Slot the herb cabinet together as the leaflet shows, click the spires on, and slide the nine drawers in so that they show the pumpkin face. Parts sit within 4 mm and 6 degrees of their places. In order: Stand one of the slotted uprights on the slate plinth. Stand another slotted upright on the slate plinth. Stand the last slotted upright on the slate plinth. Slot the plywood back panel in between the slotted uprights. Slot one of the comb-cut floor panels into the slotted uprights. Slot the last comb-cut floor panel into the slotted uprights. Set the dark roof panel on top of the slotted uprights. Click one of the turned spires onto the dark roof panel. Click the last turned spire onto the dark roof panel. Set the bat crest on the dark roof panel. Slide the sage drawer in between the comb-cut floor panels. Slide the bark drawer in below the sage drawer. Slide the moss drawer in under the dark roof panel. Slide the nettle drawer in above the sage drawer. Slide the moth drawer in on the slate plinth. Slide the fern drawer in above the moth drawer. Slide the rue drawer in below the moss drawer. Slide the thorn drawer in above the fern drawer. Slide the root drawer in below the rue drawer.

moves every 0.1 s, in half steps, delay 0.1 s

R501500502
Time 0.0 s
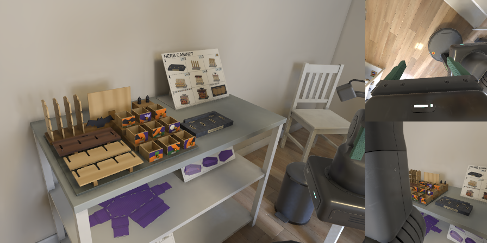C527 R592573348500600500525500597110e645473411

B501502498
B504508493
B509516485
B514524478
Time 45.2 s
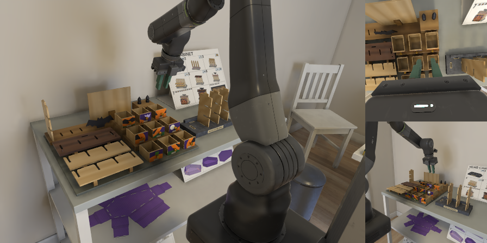C527 R481585488479594527579500562023e527481400

R394498465
R394496465
R396496466
R396498466
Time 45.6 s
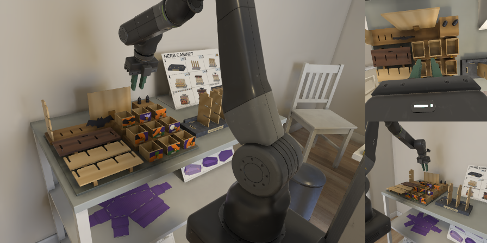C527 R458585481479594527579500562023e518484399

R396498466
R395498463
R397496464
R396498466
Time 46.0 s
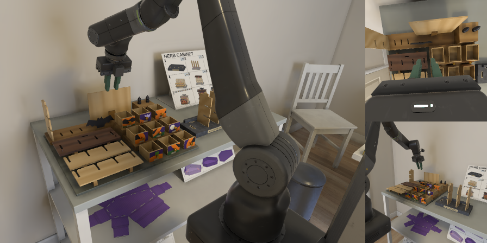C527 R435585474479594527579500562023e507488398

R396498466
R396498466500500500500
R396496466
R398496467
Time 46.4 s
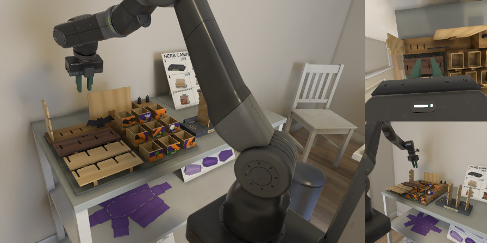C527 R412584467479594527579500562023e494495397

R404498468
R413498472
R425500476
R438506480
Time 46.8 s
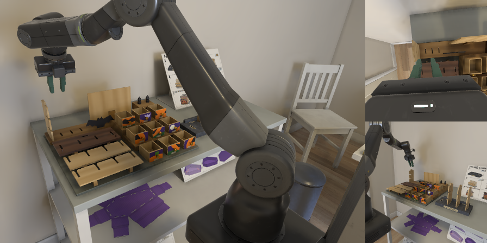C527 R392584460479594527579500562023e481505396

R454518484
R474530489
R489528495
R498514499
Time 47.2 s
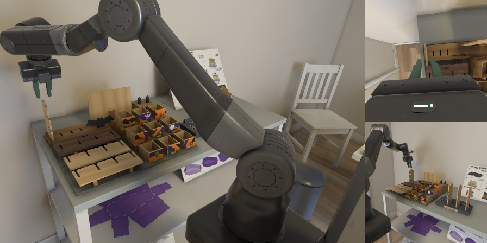C527 R383589457479594527579500562023e473512395

hold
R504498500
hold
R501508503
R496524507
